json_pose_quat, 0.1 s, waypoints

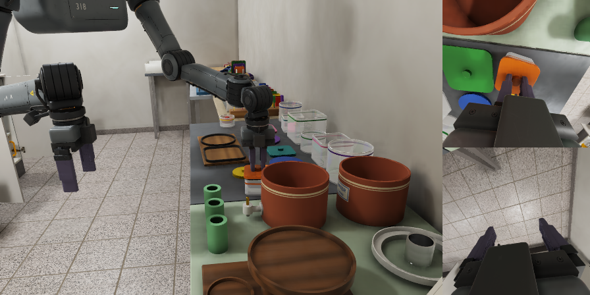R 290 -350 186, 0 0 -100, 42 -91 0, 94. L 559 66 80, 0 0 -100, -90 -44 0, 20. Base. Camera 873 -836 488, -41 85 -34, 91 42 -4
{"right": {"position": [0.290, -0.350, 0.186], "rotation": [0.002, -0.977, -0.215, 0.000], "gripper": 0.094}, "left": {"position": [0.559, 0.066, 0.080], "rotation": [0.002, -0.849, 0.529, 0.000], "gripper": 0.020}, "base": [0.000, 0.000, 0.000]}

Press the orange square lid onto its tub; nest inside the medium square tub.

{"right": {"position": [0.290, -0.350, 0.187], "rotation": [0.002, -0.977, -0.214, 0.000]}, "left": {"position": [0.559, 0.066, 0.074], "rotation": [0.002, -0.851, 0.525, 0.000], "gripper": 0.014}}
